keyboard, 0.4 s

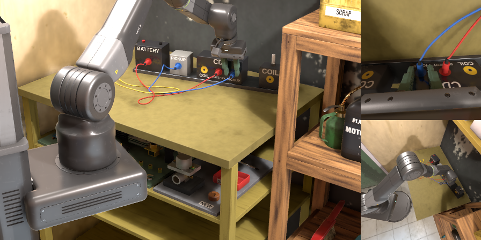R 172 747 1928, 16 95 27, -92 5 40, 28. Base. Camera 811, 0 43 90, 100 1 0

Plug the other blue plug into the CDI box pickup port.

> a70 r19 w9 k2 q12 l1 z3
